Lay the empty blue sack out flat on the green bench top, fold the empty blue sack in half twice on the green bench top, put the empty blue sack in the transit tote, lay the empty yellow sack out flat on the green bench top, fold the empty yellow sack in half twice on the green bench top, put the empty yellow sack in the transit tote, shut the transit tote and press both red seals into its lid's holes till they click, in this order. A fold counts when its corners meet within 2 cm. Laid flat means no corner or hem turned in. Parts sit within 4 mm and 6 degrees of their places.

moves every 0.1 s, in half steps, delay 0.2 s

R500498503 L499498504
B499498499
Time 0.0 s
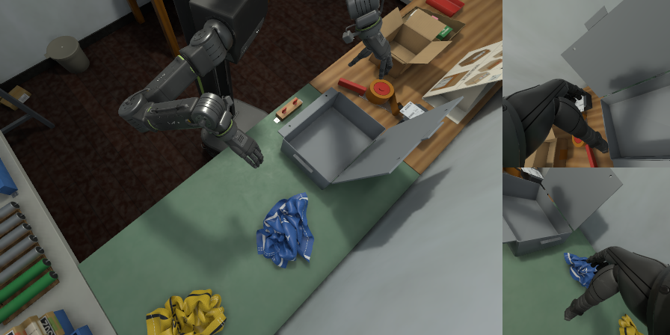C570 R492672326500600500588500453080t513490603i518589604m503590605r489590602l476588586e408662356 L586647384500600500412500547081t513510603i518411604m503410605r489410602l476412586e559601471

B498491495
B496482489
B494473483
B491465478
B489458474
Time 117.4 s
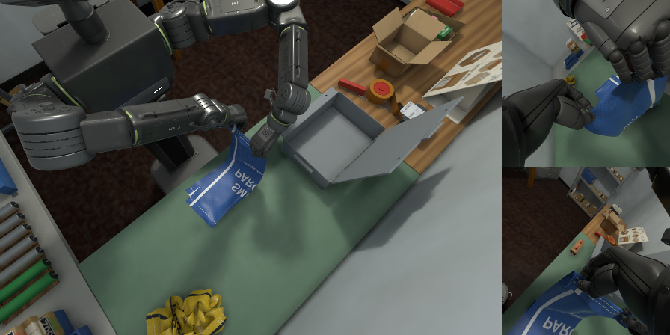C570 R483673351498600499575502566001t514533603i518547605m503546605r489543602l476544592e415590297 L503673329499600499575502566000t514467604i517454605m503454605r490460602l476458592e518620415

hold
hold
hold
R497500500
L497498500
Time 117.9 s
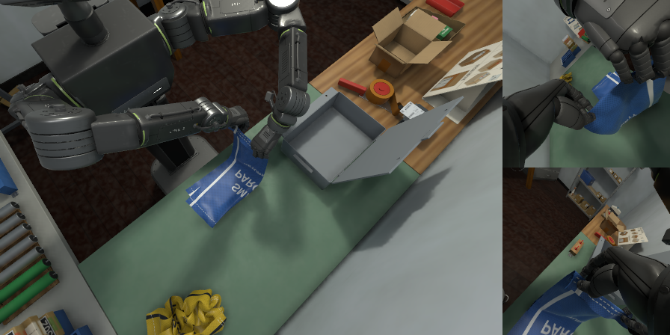C570 R484675352500600500575500566001t514533603i518547605m503546605r489543602l476544592e417592298 L503675329500600500575499566000t514467604i517454605m503454605r490460602l476458592e518620416

hold
R496488501 L497488500
R497452503501500499500e484506473 L497450500
R499410501503500497500e470498465 L499408501501500499500
R499376501e460488464 L499374501
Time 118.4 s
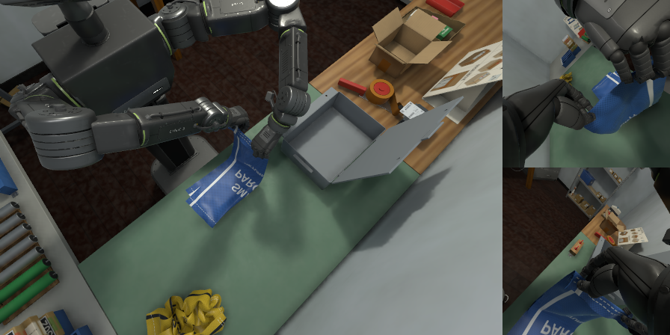C570 R484675352500600499575500566001t514533603i518547605m503546605r489543602l476544592e417591298 L504675329500600500575499566000t514467604i517454605m503454605r490460602l476458592e518620416

R497362500503500497500e460478475 L496362501503500497500
R496358501503500497500e463474484 L496356501503500497500
R499358504503500497500e467474491 L497356503503500497500
R499358504503500497500e472474498 L500356503503500497500
R501358504503500497500e477474503 L501358504503500497500e483440481
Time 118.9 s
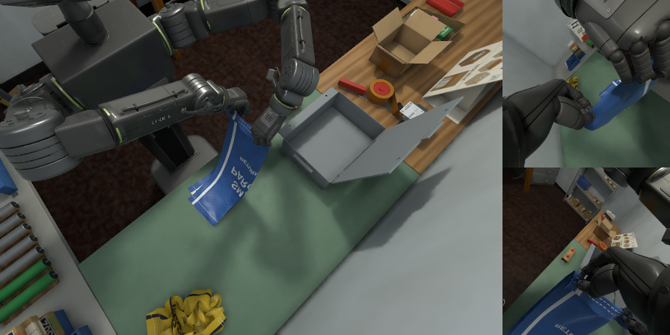C570 R484651352502600501575498566001t514533603i518547605m503546605r489543602l476544592e410588293 L504651330502600501575498566000t514467604i517454605m503454605r490460602l476458592e517612416

R500358506503500497500e483474512 L502358507504500496500e474418481
R502358507504500496500e489472517 L500360506e450380483
R502360507e493472521 L500362506506502497500e415338482
R499374501504500496500e495476520 L497374503503500497500e392328476
R483428478501500499500e483490495 L486422480500498497500e420384467
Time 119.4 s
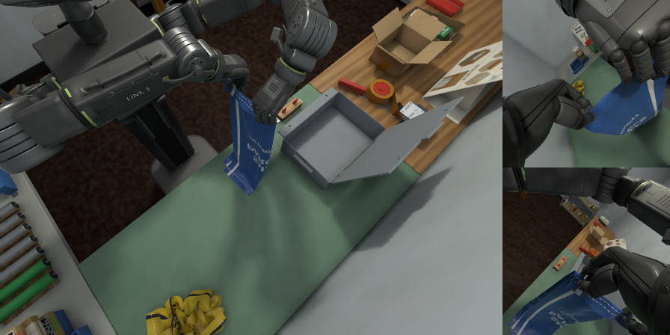C570 R485623353504600503575495566001t514533603i518547605m503546605r489543602l476544592e405582294 L505623330503600503575495566000t514467604i517454605m503454605r490460602l476458592e513598413

R464492448499500501500e465508464 L468484450496496499500e468458458
R450536416496500504500e451522439 L455532417496498501500e512518439
R446556395496500507500e441530429 L447554396494500506500e531544424
R441560388496500507500e436536428 L441562388494500506500e535556417
R436568394494500506500e432540429 L436568394494500506500e534564416
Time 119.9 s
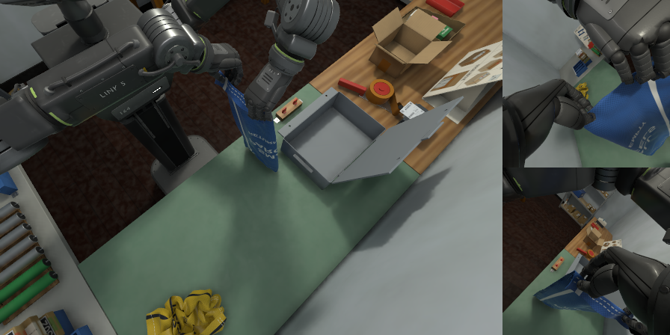C570 R480615345504600503575495566001t514533603i518547605m503546605r489543602l476544592e400580291 L500614323504600503575495566000t514467604i517454605m503454605r490460602l476458592e501579407

R433578405499498501500e429548429 L432578404496500501500e524560418
R432588415501498499500 L432588415499500499500e515558418
R434596422503500497500 L432598421501500496500e506552416
R438596429504500496500 L436598428504500496500
R454570450 L454574447
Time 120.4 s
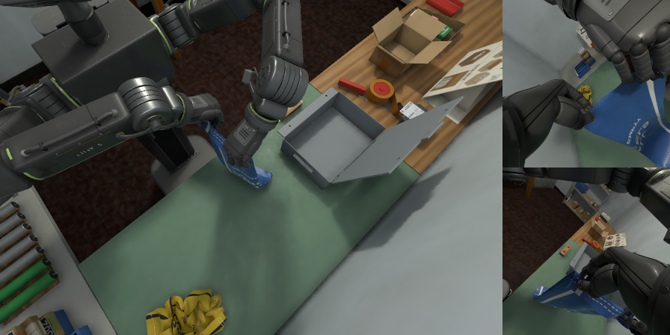C570 R468630325503600502575497566001t514533603i518547605m503546605r489543602l476544592e385588277 L488629303502600502575497566000t514467604i517454605m503454605r490460602l476458592e506589391

L473542471
R490514493
hold
R500500506
hold
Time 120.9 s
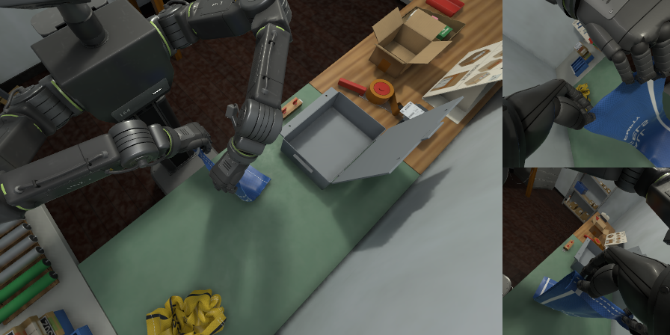C570 R461641317505600504575494566001t514533603i518547605m503546605r489543602l476544592e375597270 L481640294504600504575494566000t514467604i517454605m503454605r490460602l476458592e505594380

hold
hold
hold
B496492500
B489479500
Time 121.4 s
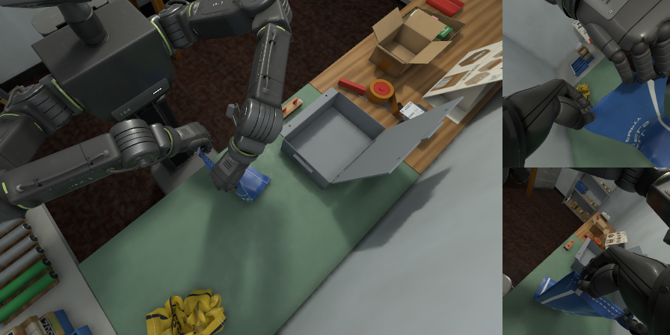C570 R461641317504600504575494566001t514533603i518547605m503546605r489543602l476544592e375597270 L481640294504600504575495566000t514467604i517454605m503454605r490460602l476458592e505595380

B482465500
B479458500
B479458500
B483467500
B490481500
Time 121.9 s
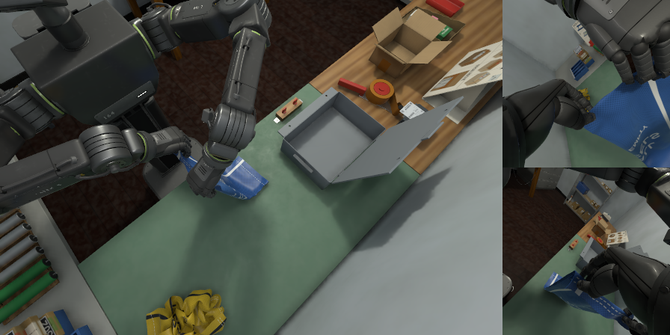C570 R449641314504600503575495566001t514533603i518547605m503546605r489543602l476544592e362597266 L469640292504600504575495566000t514467604i517454605m503454605r490460602l476458592e492594377

hold
hold
hold
L490496502499500499500
hold
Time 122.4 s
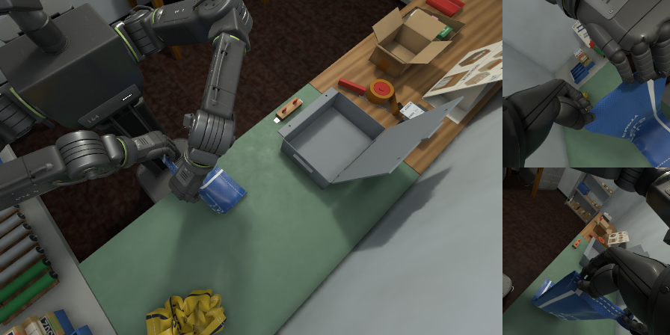C570 R440641312504600503575495566001t514533603i518547605m503546605r489543602l476544592e354597264 L460641289503600504575495566000t514467604i517454605m503454605r490460602l476458592e482595375

hold
hold
hold
hold
hold
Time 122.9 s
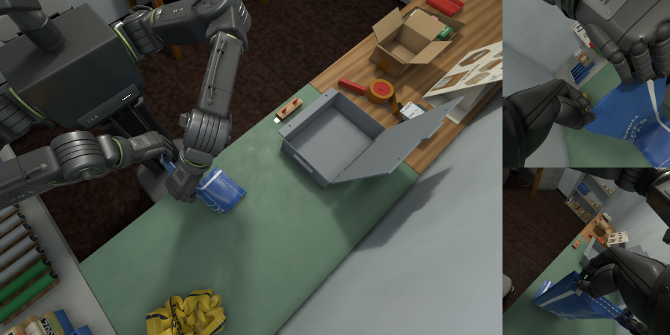C570 R438641311504600504575494566001t514533603i518547605m503546605r489543602l476544592e352597264 L458640289504600503575495566000t514467604i517454605m503454605r490460602l476458592e482594375

hold
hold
hold
hold
hold
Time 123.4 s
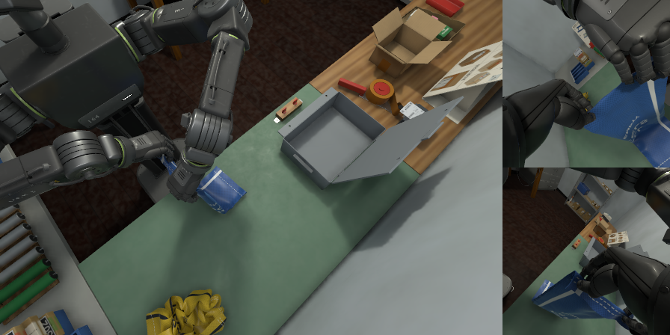C570 R438641311504600504575494566001t514533603i518547605m503546605r489543602l476544592e353597264 L458640289504600503575495566000t514467604i517454605m503454605r490460602l476458592e482594375

hold
hold
hold
hold
hold
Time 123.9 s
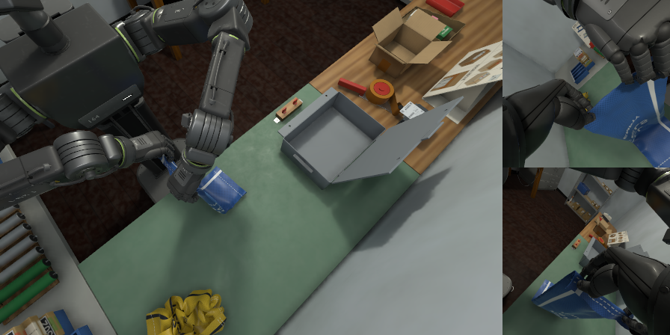C570 R439641311504600504575495566001t514533603i518547605m503546605r489543602l476544592e353597264 L459640289504600503575495566000t514467604i517454605m503454605r490460602l476458592e482595375

hold
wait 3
R500500503 L500500503 B500499500
R503500506 L503500506 B500497500
R507500507 L506500508 B499496500
R509498508 L509498508 B499494500
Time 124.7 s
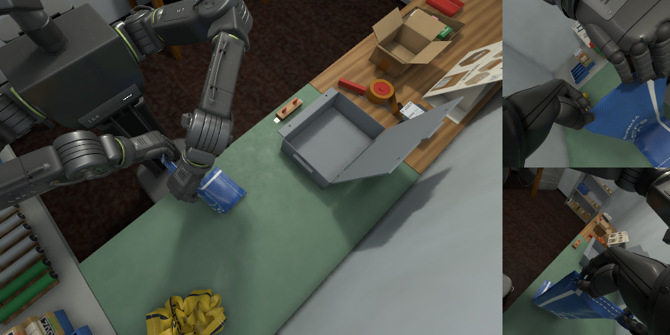C570 R439641311504600504575495566001t514533603i518547605m503546605r489543602l476544592e352597264 L459640289504600503575495566000t514467604i517454605m503454605r490460602l476458592e482595375

R512498511 L512498511 B499493500
R514498514 L516498515 B499491500
R519500515 L519498515 B499490500
R522498518 L523498519 B499488500
R524498521 L523498519 B498487500
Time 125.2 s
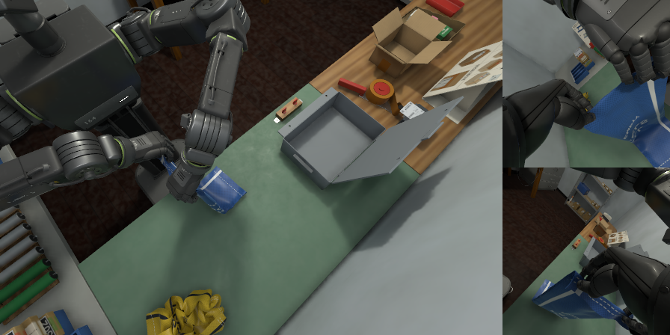C570 R438641311504600504575495566001t514533603i518547605m503546605r489543602l476544592e353597263 L458640289504600503575495566000t514467604i517454605m503454605r490460602l476458592e481595375

R526498522 L526498522 B498486500
R527498524 L527498524 B498485500
R530498526 L529498525e507504518 B498484500
R532500525e539492518 L533500523e507504518 B498483500
R533500526 L533498526e507504518 B498483500
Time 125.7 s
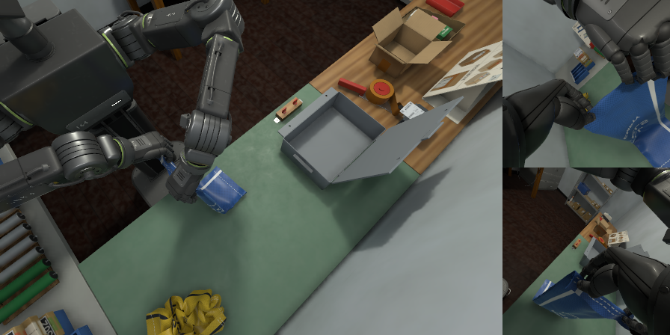C570 R438641311504600504575495566001t514533603i518547605m503546605r489543602l476544592e353596261 L458640288504600503575495566000t514467604i517454605m503454605r490460602l476458592e477597375

R533500526 L534498528e509506520 B498483500
R534498528 L534498528 B498483500
R534498528 L534498528 B498482500
R534498528 L534500528 B498482500
R533500526 L533500526 B498483500
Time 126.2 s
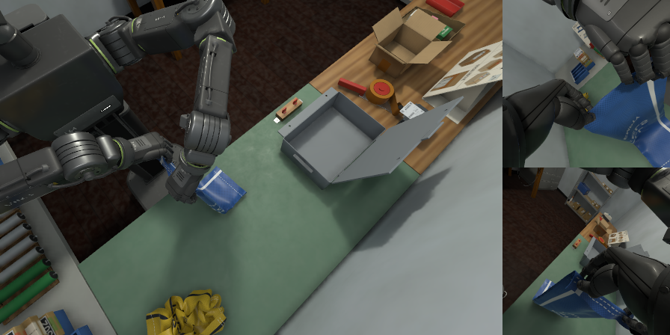C570 R438641310504600503575495566001t514533603i518547605m503546605r489543602l476544592e354594260 L458640288504600503575495566000t514467604i517454605m503454605r490460602l476458592e472597374

R532498525 L532498525 B498484500
R532498525 L532498525 B498484500
R530500526 L532498525 B498485500
R527500524 L529498522 B498486500
R526500522e529500522 L526498522e502502510 B498487500
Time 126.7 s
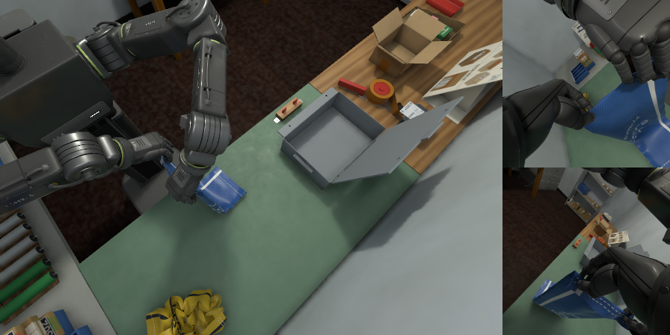C570 R438641310504600503575495566001t514533603i518547605m503546605r489543602l476544592e354595259 L458640288504600503575495566000t514467604i517454605m503454605r490460602l476458592e466599374

R523498519 L523498519 B498488500
R522498518 L520498517 B498489500
R519498515 L516498515 B499490500
R514498514 L514498514 B499492500
R510500510 L512500511 B499494500
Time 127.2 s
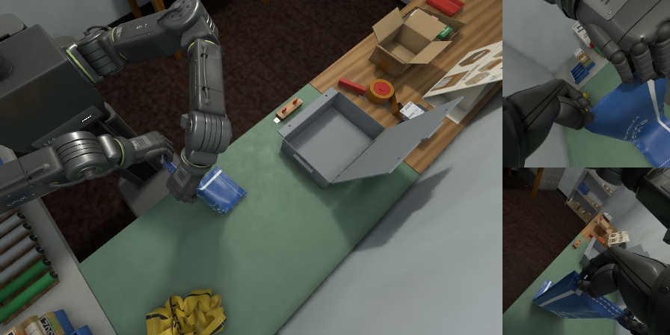C570 R438641311504600503575495566001t514533603i518547605m503546605r489543602l476544592e354595259 L458640288504600503575495566000t514467604i517454605m503454605r490460602l476458592e462600373

R509500508 L510500510 B499495500
hold
R501498504 L501498504
hold
hold
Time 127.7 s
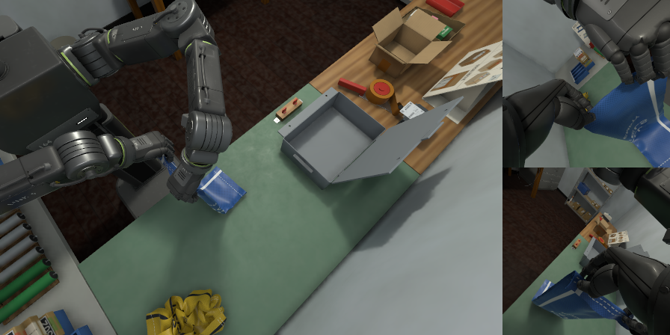C570 R438641311504600503575495566001t514533603i518547605m503546605r489543602l476544592e354595259 L458640289504600503575495566000t514467604i517454605m503454605r490460602l476458592e460601373

hold
hold
hold
R471530478 L471530478
R450562454 L450562454
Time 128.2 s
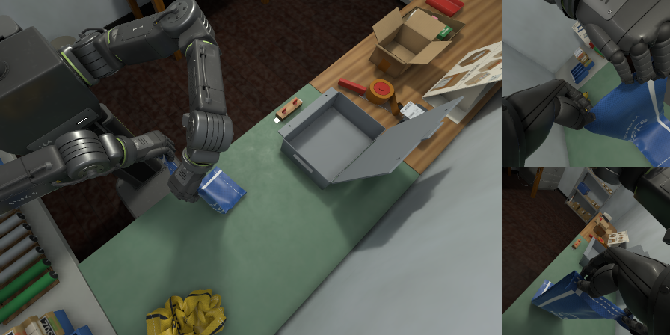C570 R439641311504600503575495566001t514533603i518547605m503546605r489543602l476544592e355595260 L459640289504600503575495566000t514467604i517454605m503454605r490460602l476458592e460601373

R428588433e441540435 L428590433
R419598425e432542435 L419600425e495524434
R417600425e430546438 L417602425
R417600428e430548443 L417602428
R418600429e428554448 L418602429
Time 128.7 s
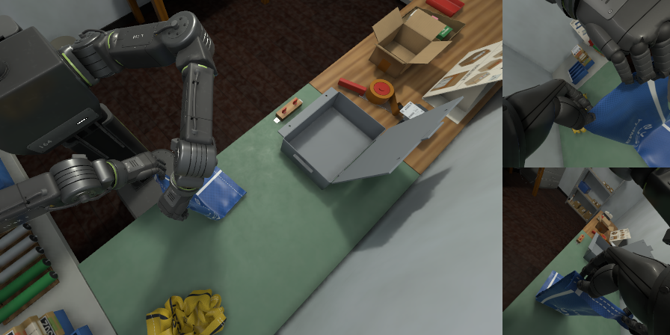C570 R429654301505600503575494566001t514533603i518547605m503546605r489543602l476544592e347600251 L449654279504600504575495566000t514467604i517454605m503454605r490460602l476458592e459604366

R421602429e427558452 L419604428
R422606431e430564457 L421608429
R424608432e429566462 L422608431
R425610433e433568469 L425612433
R428612436e436572474 L425614436
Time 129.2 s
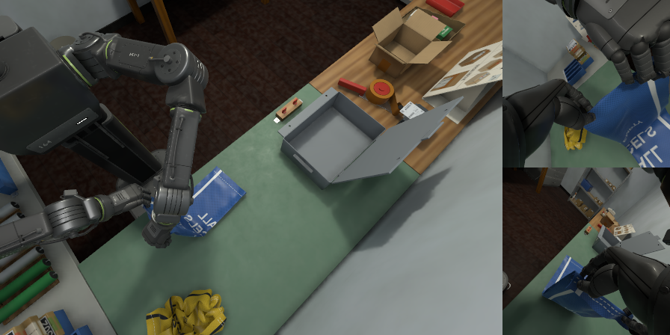C570 R413675287505600504575494566001t514533603i518547605m503546605r489543602l476544592e332610241 L433674265504600504575494566000t514467604i517454605m503454605r490460602l476458592e456610350

R428614439e435576479 L427616438
R430614438e435576484 L428616439e452592420
R430614438500500500500e438576490 L430616438499498499500e442598425
R430616438 L430616438
R431616439 L430616438
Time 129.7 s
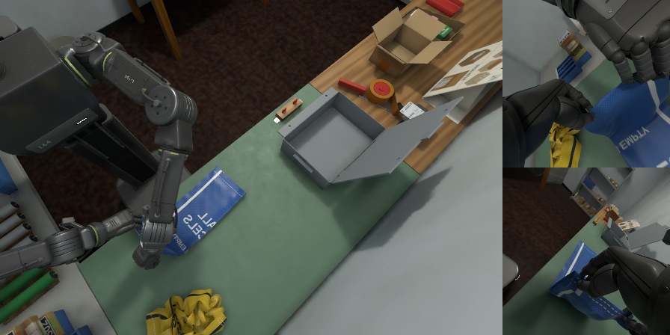C570 R399697274505600504575494566001t514533603i518547605m503546605r489543602l476544592e318624236 L419697252504600504575494566000t514467604i517454605m503454605r490460602l476458592e448623333

R432614440 L430614440499500499500e404600432
R437606445 L435608446e394594440
R444594452500500500500 L441596452
R451582458 L451584458500500497500
R457572464501500499500 L457570461499500496500
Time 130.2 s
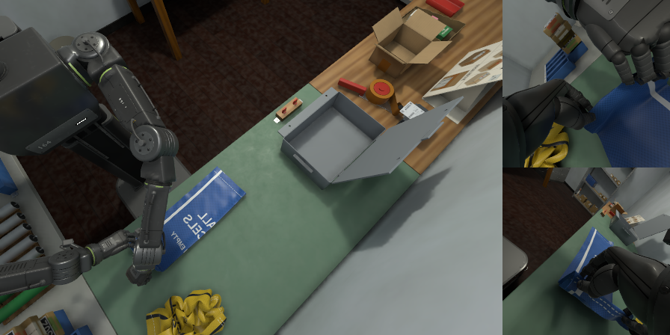C570 R386720262505600504575494566001t514533603i518547605m503546605r489543602l476544592e306639236 L406720240504600505575494566000t514467604i517454605m503454605r490460602l476458592e432642320

R467554474 L467554477
R480534486 L477532492
R490514496
L499504507
hold
